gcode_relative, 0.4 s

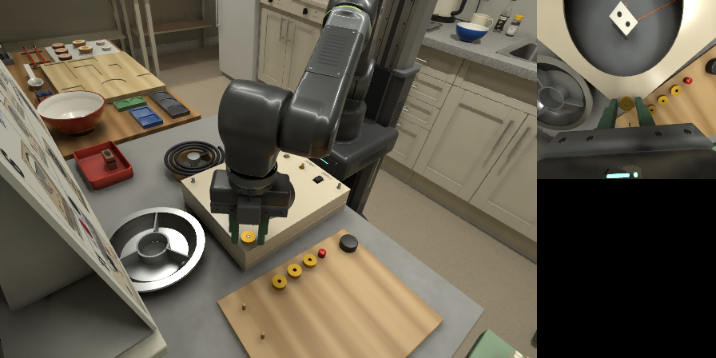R 625 250 933, 0 0 -100, -75 66 0, 32. Base. Camera 841 507 1345, -53 -55 -65, -76 65 8

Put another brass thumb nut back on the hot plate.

G91 G1 X-2.6 Y12.6 Z33.3 A0.0 B0.0 C21.8 S32.0
